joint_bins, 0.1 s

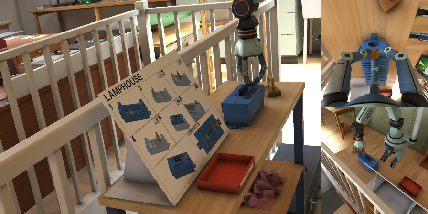R joints -1 20 100 0 51 -149, 470 7 94, -1 0 -100, -86 51 1, 19, tips 0 -17 146, 16 9 145, -15 9 145. Torso joints 188. Base. Camera 12 1350 521, 50 -80 -33, -87 -48 -13

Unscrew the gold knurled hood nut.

127 129 127 126 129 107 7 128 128 128 128 128 128 128 128 128 128 128 128 128
